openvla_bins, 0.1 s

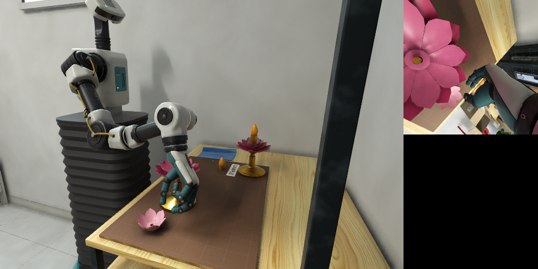R -81 177 571, -50 87 -2, 86 50 -6, 20, tips 15 29 124, 24 64 125, 6 64 125, -10 40 66, -22 39 60. Base. Camera 407, 1 -97 -26

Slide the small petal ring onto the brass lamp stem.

126 134 130 128 128 128 54 128 128 128 128 128 128 128 128 128 128 128 128 128 128 128 128 128 128
